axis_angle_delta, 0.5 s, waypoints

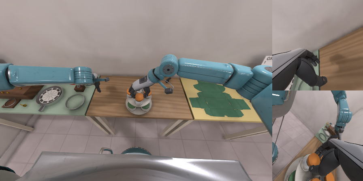R 410 -5 958, 1 1 -100, 0 100 1, 39, tips 16 19 124, 22 74 125, 4 72 125. L 498 260 913, 0 0 -100, -91 -42 0, 50, tips 15 -15 124, 21 -79 125, 4 -79 125. Base. Head 2 53. Camera 136 3 1373, 60 2 -80, 4 -100 0

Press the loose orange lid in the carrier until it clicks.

right position: 0.0 0.0 -0.7; rotation: 0.88 -0.45 -0.16 0.2; gripper: 2.4; thumb: 0.3 3.1 -0.9; index: -0.2 -2.2 -0.6; middle: 0.1 -1.0 -0.3
left position: 0.0 0.0 0.0; gripper: 5.0; thumb: 0.0 0.0 0.0; index: 0.0 0.0 0.0; middle: 0.0 0.0 0.1
